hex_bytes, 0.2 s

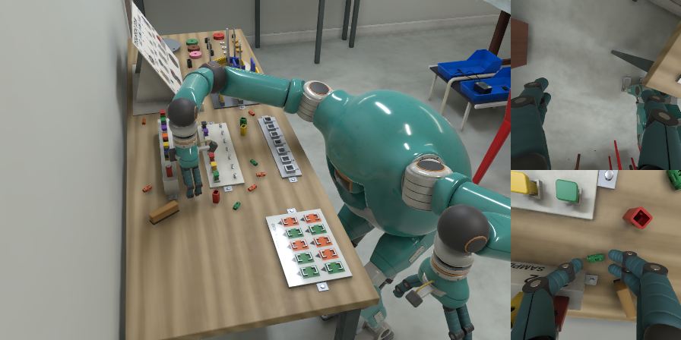R -182 809 966, -1 100 -1, 40 0 -92, 36, tips 0 -27 145, 12 25 147, -12 25 147. L 310 725 487, 1 100 0, -49 0 87, 126, tips 0 75 145, 12 -74 147, -12 -74 147. Base. Camera 1640, 0 61 79, 100 0 0

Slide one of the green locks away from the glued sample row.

7FE803842800800800B60800800800800800800800800800800800800800800800000800800800800800800800800800800800800
